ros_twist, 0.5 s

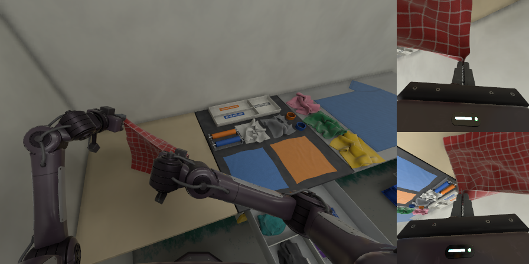R 442 56 1092, 64 -8 -76, 29 95 14, 2. L 610 305 1137, 79 -13 -60, 27 95 16, 2. Base. Head 0 49. Camera 134 2 1591, 66 0 -75, 0 -100 0

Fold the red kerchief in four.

right_twist: {linear: {x: -0.143, y: 0.093, z: 0.060}, angular: {x: 0.50, y: -0.13, z: -0.05}}
right_gripper: {position: 0.003}
left_twist: {linear: {x: -0.143, y: 0.096, z: 0.070}, angular: {x: 0.05, y: -0.29, z: -0.01}}
left_gripper: {position: 0.003}
cmd_vel: {linear: {x: 0.000, y: 0.000}, angular: {z: 0.000}}
head: {pan: 0.00, tilt: 0.00}
